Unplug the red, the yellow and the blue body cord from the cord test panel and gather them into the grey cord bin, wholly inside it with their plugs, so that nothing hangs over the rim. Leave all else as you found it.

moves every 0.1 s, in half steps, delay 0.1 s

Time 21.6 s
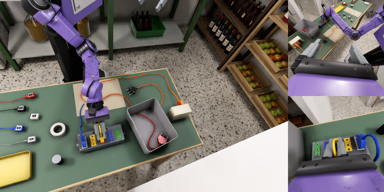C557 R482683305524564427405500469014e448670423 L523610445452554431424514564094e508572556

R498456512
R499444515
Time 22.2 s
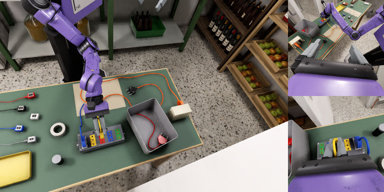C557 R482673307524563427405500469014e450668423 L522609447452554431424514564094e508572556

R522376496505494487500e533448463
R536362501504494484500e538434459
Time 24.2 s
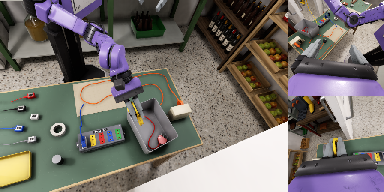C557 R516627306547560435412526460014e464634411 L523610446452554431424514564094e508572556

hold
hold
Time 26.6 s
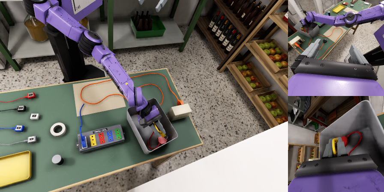C557 R550680312566557451425554462028e459639402 L523610446452554431424514564094e508572556

hold
hold
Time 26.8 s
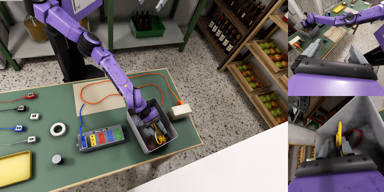C557 R550682312566557451425555463036e458640401 L523610446452554431424514564094e508572556

hold
hold
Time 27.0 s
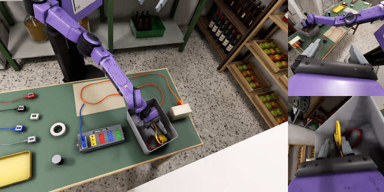C557 R550683312566557451425555463036e458640401 L522610446452554431424514564094e508572556

R489482508
R475462516
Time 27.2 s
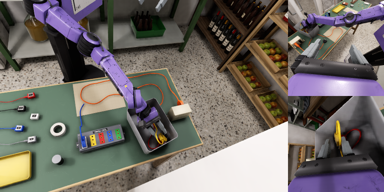C557 R550683313566557451425555463036e458640401 L523610446452554431424514564094e508572556

R457436525498502504500
R442416528497502505500
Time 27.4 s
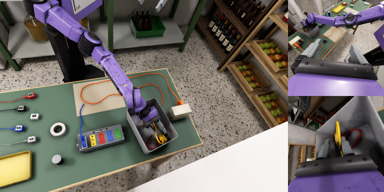C557 R549681313566557451425555463036e460640405 L522610445452554431424514564094e508572556

R426402519493504512500
R410396506491506518500e521494563
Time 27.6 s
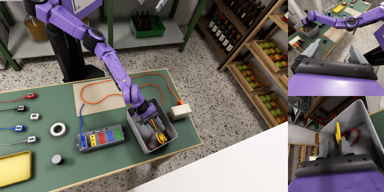C557 R545675315565557451424554463036e463641412 L523610446451554431424514564094e508572556

R392410494489508524500e512498550
R372430488488508527503e508504540
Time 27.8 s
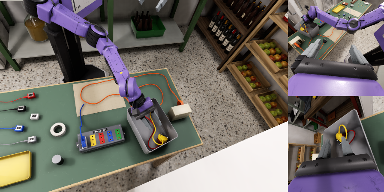C557 R539667316563559449422550462036e465641418 L523610446451554431424514564094e508573556

R358460485487510529500e496528532
R349482485487508529503e488548523
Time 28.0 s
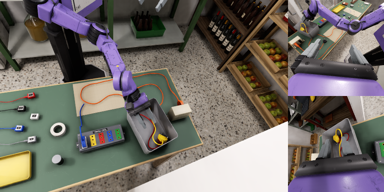C557 R530661316557561445418543462037e465641422 L522610446451554431424514564094e508573556

R345498485488510527500e474570511
R345504485488508527500e472568505
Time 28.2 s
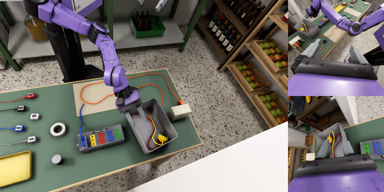C557 R518659315551563442414536463040e465644424 L523610446451554431424514564094e508572556

R345506485487508525500e474558506
R345506485486508526504e477546506
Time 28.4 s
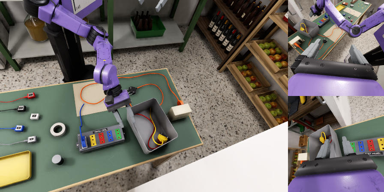C557 R506659313545564438411528464040e463649425 L523610446451554431424514564094e508573556

R343506484486508526500e478540502
R343508484488508527500e479536498
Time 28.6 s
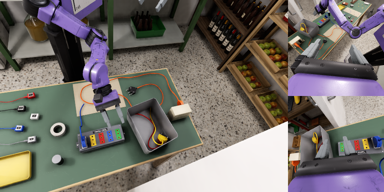C557 R494659312540565435409521465044e461653426 L522610446451554431424514564094e508573556

R345516481489508526500e476538494
R357530475489508524500e472540489
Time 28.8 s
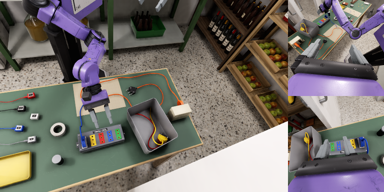C557 R483660311534565432407513466044e459656426 L523610446451554431424514564094e508572556

R393562468492506519500e467544489
R435590461495504513500e465544488
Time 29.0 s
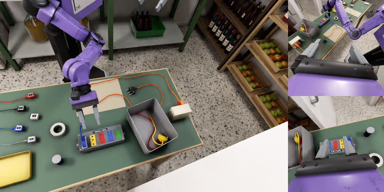C557 R471661309529565429406506468044e457659425 L523610446451554431424514564094e508572556

R475600457e470538488
R498594458498502504500e475528487
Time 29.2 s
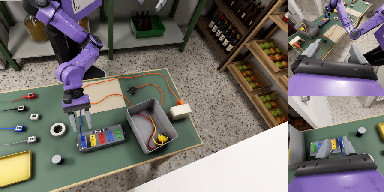C557 R464667307525565428405502469044e455663424 L522609446452554431424514564094e508572556

R506574463e482518483
R510556469
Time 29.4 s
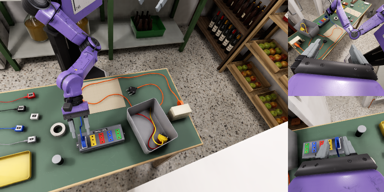C557 R463675303524565428405500469044e452665423 L522610446452554431424514564094e508573556

R507534479
hold
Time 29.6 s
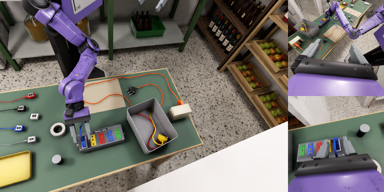C557 R464680300523565427405500469044e451666422 L523610446452554431424514564094e508572556

hold
hold
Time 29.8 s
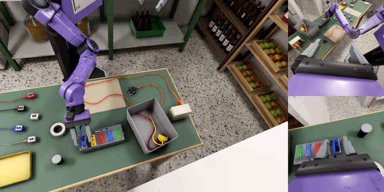C557 R464682299523564427405500470044e451667421 L522610446452554431424514564094e508572556

hold
R500500500500500500460
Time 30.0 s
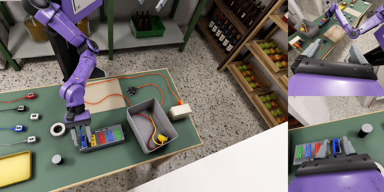C557 R464682299523564427405500469044e451667421 L523610446452554431424514564094e508572556

R500500500500500500460
R500500500500500500470
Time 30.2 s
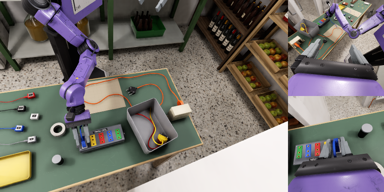C557 R464682299523564427405500469016e451667421 L522610446452554431424514564094e508573556

hold
R499496502
R500488504
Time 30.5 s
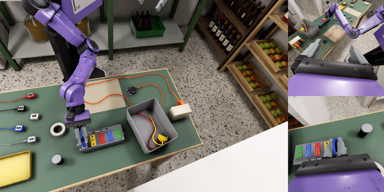C557 R464682299523564427405500469014e451667421 L522610446452554431424514564094e508573556

R499480506
R498472508
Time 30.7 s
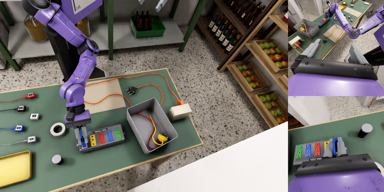C557 R464682299523564427405500469014e451667421 L523610445452554431424514564094e508573556

R499464511
R498456512
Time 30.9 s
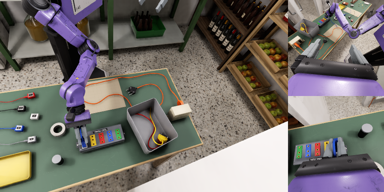C557 R464682299523565428405500469014e451666421 L523610445451554431424514564094e508573556

R497444514
R496434516
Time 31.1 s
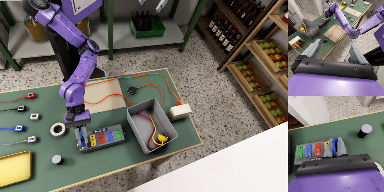C557 R464680299523565428405500469014e451666421 L523610444451554431424513564094e508573556

R501434514501500498500
R512420504503498495500e517472482
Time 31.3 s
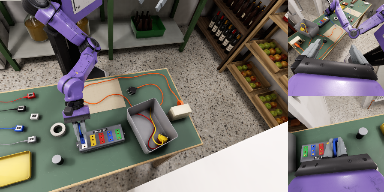C557 R464674301523564427405500469014e453664421 L522609446452554431424514564094e508572556

R523394499505496491500e523458469
R535372503505494487500e527444462
